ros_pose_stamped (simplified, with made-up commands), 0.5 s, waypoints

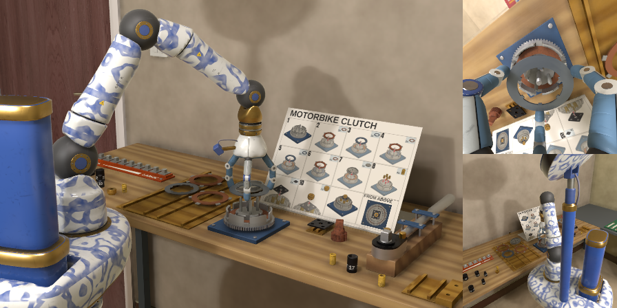R 339 -368 110, 0 1 -100, 99 14 0, 103, tips 0 -59 147, 52 30 147, -52 29 147. Base. Camera -1280 -765 693, 92 25 -28, 26 -96 0
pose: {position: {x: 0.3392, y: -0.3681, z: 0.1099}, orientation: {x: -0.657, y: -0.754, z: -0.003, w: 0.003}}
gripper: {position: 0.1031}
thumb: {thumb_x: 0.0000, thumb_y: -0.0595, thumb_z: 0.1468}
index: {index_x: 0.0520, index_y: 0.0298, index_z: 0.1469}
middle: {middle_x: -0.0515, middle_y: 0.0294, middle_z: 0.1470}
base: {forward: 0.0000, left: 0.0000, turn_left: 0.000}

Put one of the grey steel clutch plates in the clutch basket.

pose: {position: {x: 0.3365, y: -0.3684, z: 0.0888}, orientation: {x: -0.647, y: -0.763, z: -0.003, w: 0.003}}
gripper: {position: 0.0883}
thumb: {thumb_x: 0.0000, thumb_y: -0.0551, thumb_z: 0.1468}
index: {index_x: 0.0454, index_y: 0.0264, index_z: 0.1474}
middle: {middle_x: -0.0465, middle_y: 0.0254, middle_z: 0.1470}
base: {forward: 0.0002, left: 0.0003, turn_left: 0.000}
